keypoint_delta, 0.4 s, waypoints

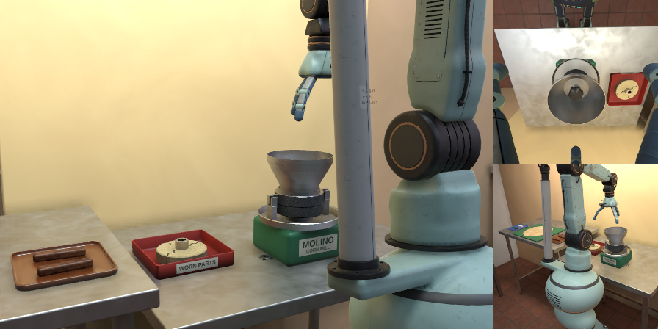R 164 91 1110, 0 100 -1, -100 0 4, 142, tips 0 -100 135, 87 50 135, -87 50 135. Base. Camera 1232, 0 18 98, 100 -1 0

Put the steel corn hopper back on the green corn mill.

done
